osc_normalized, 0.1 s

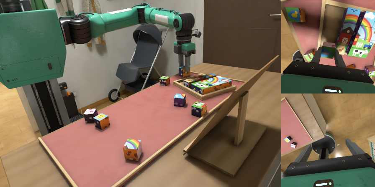R 515 -199 330, 0 0 -100, 0 -100 0, 110. L 371 646 102, -2 1 -100, 100 -9 -2, 39. Base. Camera 1077 72 385, -83 38 -41, 46 88 -11

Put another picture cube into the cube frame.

[0.000, 0.000, 0.000, 0.000, 0.000, 0.000, -1.00, -0.006, -0.002, -0.063, 0.000, 0.000, 0.000, 0.36, 0.000, 0.000, 0.000]
